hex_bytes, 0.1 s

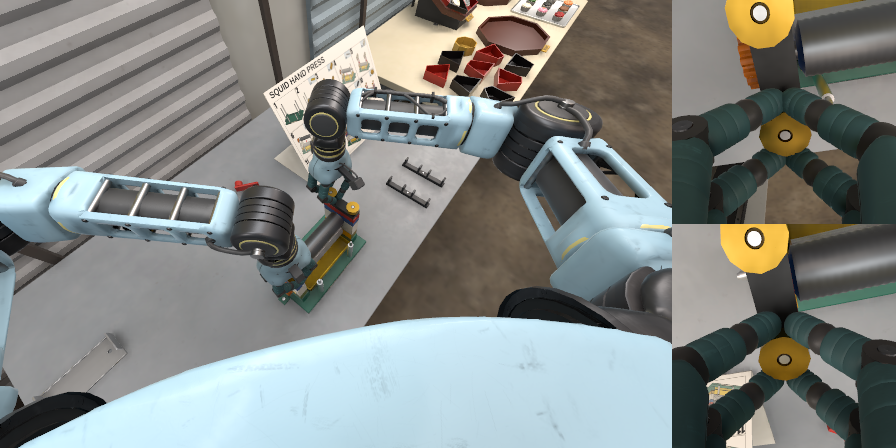R -12 491 344, 0 100 0, -76 0 -65, 1, tips 19 -9 131, 19 8 130, -19 9 130, -19 -8 130. L -86 491 147, 0 100 1, 75 0 66, 0, tips 19 5 129, 19 -7 130, -19 -5 129, -19 7 130. Base. Camera 673, 0 88 47, 100 0 0

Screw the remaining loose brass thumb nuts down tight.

8008008007FC7FEA9BFC38008008008008008008008008008008008008058007FF7F77FFACBFFF7FE80C8098008008008007F1807800813804800800800
